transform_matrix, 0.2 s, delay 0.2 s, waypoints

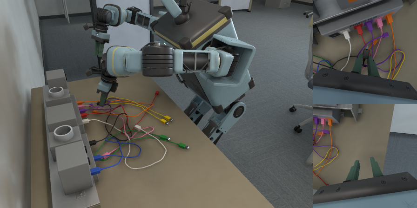R 448 -363 192, 28 10 -96, 33 -94 -1, 32. L 519 2 99, 25 -17 -95, -56 -83 0, 16. Base. Camera 677 968 680, -34 -78 -53, -92 40 0
right matrix: 0.902 0.330 0.277 0.448 0.313 -0.944 0.104 -0.363 0.296 -0.007 -0.955 0.192; gripper: 0.032
left matrix: 0.791 -0.556 0.254 0.519 -0.528 -0.831 -0.174 0.002 0.308 0.004 -0.951 0.099; gripper: 0.016
base: 0.000 0.000 0.000

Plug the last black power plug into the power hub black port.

right matrix: 0.902 0.330 0.277 0.448 0.314 -0.944 0.104 -0.363 0.296 -0.007 -0.955 0.192
left matrix: 0.906 -0.305 0.292 0.536 -0.289 -0.952 -0.098 0.036 0.308 0.004 -0.951 0.099; gripper: 0.008
